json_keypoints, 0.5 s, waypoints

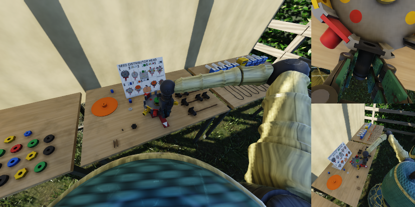R 561 -98 903, 0 0 -100, 30 -95 0, 27. Base. Head -4 48. Camera 129 -5 1493, 67 -4 -74, -6 -100 0
{"arm": {"points": [560.9, -97.9, 1023.3, 553.6, -75.0, 903.4, 568.0, -120.0, 903.3]}, "base": [0.0, 0.0, 0.000], "head": [-0.064, 0.838]}

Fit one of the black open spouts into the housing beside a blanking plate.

{"arm": {"points": [562.1, -97.7, 1023.1, 551.9, -70.3, 903.2, 570.1, -125.5, 903.1]}, "base": [-0.1, 0.0, -0.001]}
